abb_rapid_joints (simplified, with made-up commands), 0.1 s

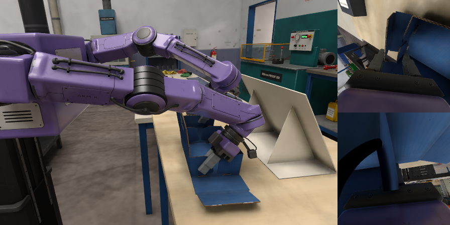R joints 83 -6 42 25 15 -132 -112, 507 -96 33, -66 -3 -75, 5 -100 0, 6. L joints 105 -5 45 52 -16 -126 -88, 548 120 137, -26 55 -80, 0 -82 -57, 52. Torso joints 830. Base. Camera 372 -675 413, 6 95 -31, 100 -7 -4
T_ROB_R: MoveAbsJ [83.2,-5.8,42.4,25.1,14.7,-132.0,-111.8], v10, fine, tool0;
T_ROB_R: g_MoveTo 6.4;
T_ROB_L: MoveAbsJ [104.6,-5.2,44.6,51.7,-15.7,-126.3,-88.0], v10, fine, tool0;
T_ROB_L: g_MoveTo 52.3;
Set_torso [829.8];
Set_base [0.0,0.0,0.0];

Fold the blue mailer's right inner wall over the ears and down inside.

T_ROB_R: MoveAbsJ [82.0,-6.5,42.5,22.9,16.1,-134.5,-110.4], v100, fine, tool0;
T_ROB_R: g_MoveTo 4.0;
T_ROB_L: MoveAbsJ [110.2,15.1,53.3,67.5,-22.9,-113.5,-99.9], v1000, fine, tool0;
Set_torso [828.6];
Set_base [-0.1,0.0,0.0];
